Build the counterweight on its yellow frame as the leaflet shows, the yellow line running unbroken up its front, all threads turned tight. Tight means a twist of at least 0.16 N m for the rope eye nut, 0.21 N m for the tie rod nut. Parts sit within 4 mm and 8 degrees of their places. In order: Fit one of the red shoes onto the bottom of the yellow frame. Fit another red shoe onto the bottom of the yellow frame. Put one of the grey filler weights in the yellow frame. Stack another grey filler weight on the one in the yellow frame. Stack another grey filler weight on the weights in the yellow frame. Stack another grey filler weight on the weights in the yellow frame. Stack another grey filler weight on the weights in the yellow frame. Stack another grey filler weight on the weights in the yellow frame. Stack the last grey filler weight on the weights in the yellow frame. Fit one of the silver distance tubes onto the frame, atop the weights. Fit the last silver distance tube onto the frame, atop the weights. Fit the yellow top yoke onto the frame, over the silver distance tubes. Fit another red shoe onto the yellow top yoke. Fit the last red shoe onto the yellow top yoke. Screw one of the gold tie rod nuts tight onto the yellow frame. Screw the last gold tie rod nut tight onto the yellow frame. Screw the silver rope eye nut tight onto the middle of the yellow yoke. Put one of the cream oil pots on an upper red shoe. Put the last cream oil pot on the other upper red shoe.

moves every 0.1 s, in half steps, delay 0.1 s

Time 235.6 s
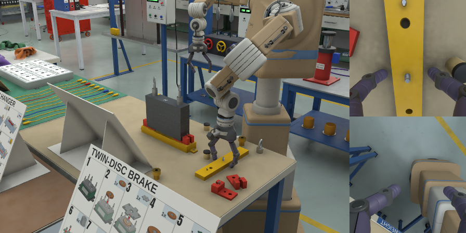C524 R527642718500600500600500495064t500481646i500562647e552544756 L541674543500600500429500570059t500538646i500462647e547569501

hold
hold
Lt500495500i500505500
hold
Lt500495500i500505500
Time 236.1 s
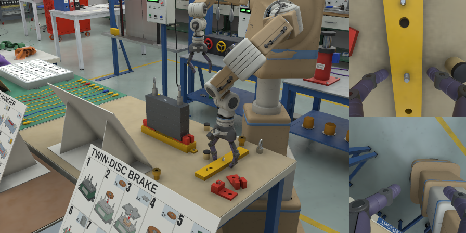C524 R527642718500600500600500495064t500481646i500562647e552544756 L541674543500600500429500570053t500534646i500465647e547569501

Lt500495500i500505500
Lt500495500i500505500
Lt500495500i500506500
Lt500495500i500506500
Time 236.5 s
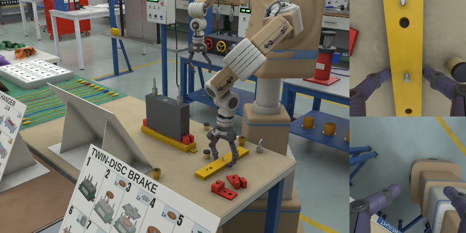C524 R527642718500600500600500495064t500481646i500562647e552544756 L541674543500600500429500570042t500529646i500470647e547569501

Lt500498500i500501500
Lt500489497i500517495
Lt500478492i500533487
Lt500469486i500544477
Lt500470487i500543479
Lt500470487i500544479
hold
Li500544478
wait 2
L502480500
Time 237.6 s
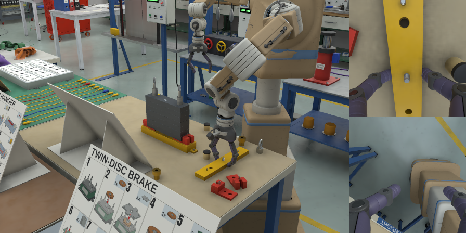C524 R527642718500600500600500495064t500481646i500562647e552544756 L541674543500600500429500570037t500526646i500472646e547569501

L502460502
L494430507
L486394517500498500500
L475378531500486500500e471432512
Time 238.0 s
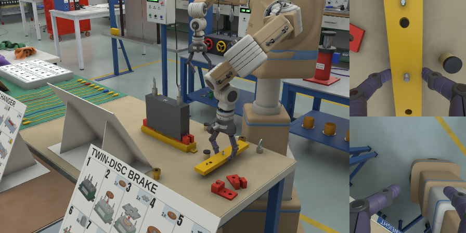C524 R527642718500600500600500495064t500481646i500562647e552544756 L540662544500600501429499570037t500526646i500472647e547563499

L466382542498472500500e453428529
Re497502497 L460386551498458500500e448434544
L460386555498448500500e450412551
L461386559500440500500e459396559
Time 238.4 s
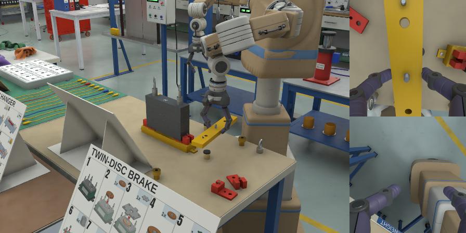C524 R527642718501600500600499495064t500481646i500562647e552544756 L532640554499600501412499547037t500526646i500472647e538548507

L461390559498436500500e469396559
L457390564498430500500e475408566
L453392568500428500500e482422566
L448402569500430498500e489424569
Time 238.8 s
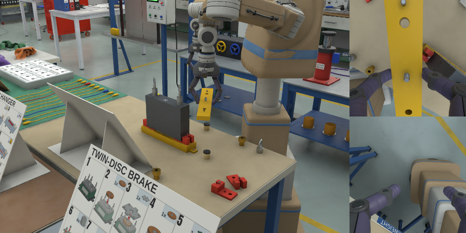C524 R527642718500600500600500495064t500481646i500562647e552544756 L523619567499600499400499500037t500526646i500472647e533529519

L442410569502430500500e494426574
L431418571502432502500e489446579
L423430571502436500500e485460587
L412452567500442500500e481472596
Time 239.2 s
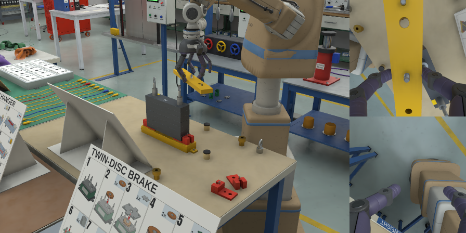C524 R527642718500600500600500495064t500481646i500562647e552545756 L509604582501600499412500453037t500526646i500472647e530517535

L408474558500450502500e479490596
L422494540502464502500e477512577
L437508525502478502500e479522559
L465516511502490502500e484520535
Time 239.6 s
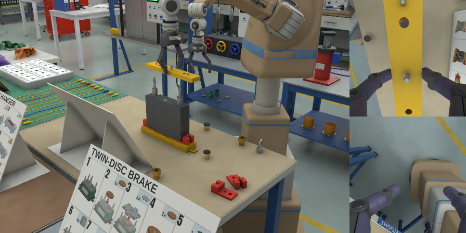C524 R526642718500600500600500495064t500481646i500562647e553545756 L491603592501600500429501430037t500526646i500472647e526518551

L485514501e490516518
L498504498499500504500e496508507
L503496497e499502506
Le499498504
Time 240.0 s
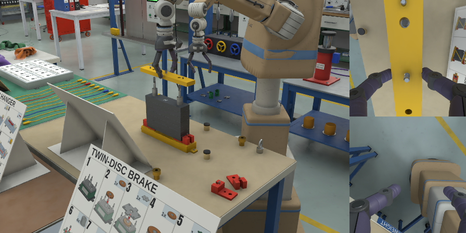C524 R527642718500600500600500495064t500481646i500562647e553545756 L489607592500600499430499429037t500526646i500472647e524521553

hold
hold
L505496497
L507502495
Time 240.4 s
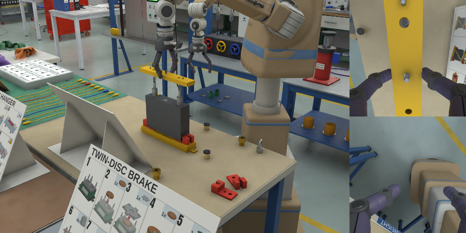C524 R527642718500600500600500495064t500481646i500562647e553544756 L489607592500600499430499429037t500526646i500472647e524521553

L507506495
L505506497
L503506497
L503506497
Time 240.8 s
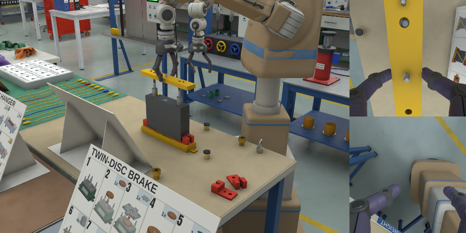C524 R527642718500600500600500495064t500481646i500562647e553544756 L489611592500600499430499429037t500526646i500472647e523523552

L503500497
L502494498
hold
hold
hold
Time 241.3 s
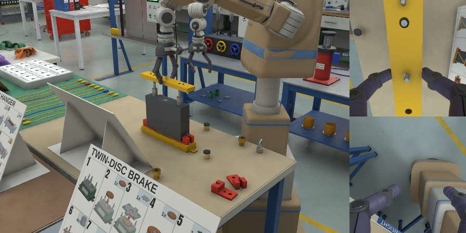C524 R527642718500600500600500495064t500481646i500562647e553544756 L489613592500600499430499429037t500526646i500472647e523524552

hold
L505488497
L505488495
hold
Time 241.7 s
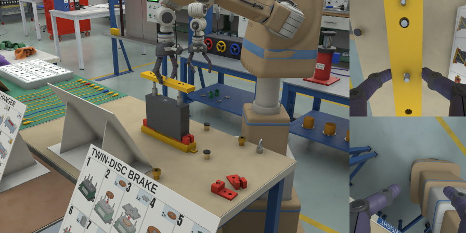C524 R527642718500600500600500495064t500481646i500562647e553544756 L489612592500600499430499429037t500526646i500472647e523524552

hold
hold
L504512499499500496500
L504532501497500493500
L502532500
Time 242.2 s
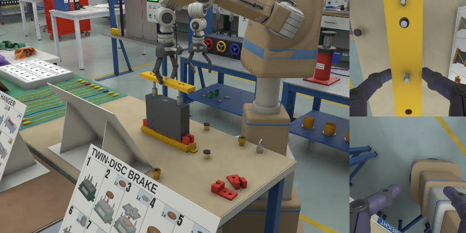C524 R527642718500600500600500495064t500481646i500562647e553544756 L489615592502600499430500429037t500526646i500472647e522526554

L502522498e493518513
L505514497e496510507
L505508497e496508507
L504498499e498502508
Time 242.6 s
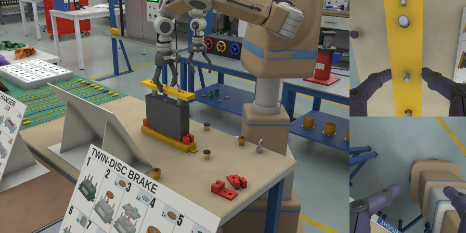C524 R527642718500600500600500495064t500481646i500562647e553544756 L489622592503600498430500429037t500526646i500472647e521530555

Le499502506
hold
hold
L503502497t500477491i500535485
